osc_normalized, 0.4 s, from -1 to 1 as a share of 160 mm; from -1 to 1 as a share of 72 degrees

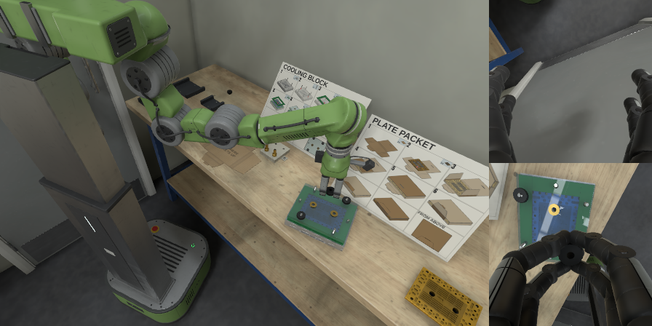R 122 -715 203, 1 -10 -100, -100 -5 0, 0, tips 19 -6 146, 18 6 147, -18 7 146, -18 -6 146. L 133 488 -9, 0 0 -100, -70 71 0, 126, tips 18 74 147, 18 -74 147, -18 -74 147, -18 74 147. Base. Camera -447 -696 832, 64 28 -71, 41 -91 0

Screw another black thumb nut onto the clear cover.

[-0.193, -0.158, -0.327, 0.064, 0.009, 0.073, 1.00, 0.000, 0.000, 0.000, 0.000, 0.000, 0.000, 0.000, 0.000, 0.000, 0.000, 0.000, 0.000, -0.003, -0.004, 0.003, 0.000, 0.000, 0.000, -1.00, 0.000, 0.000, 0.000, 0.000, 0.000, 0.000, 0.000, 0.000, 0.000, 0.000, 0.000, 0.000, 0.000, 0.000, 0.000]
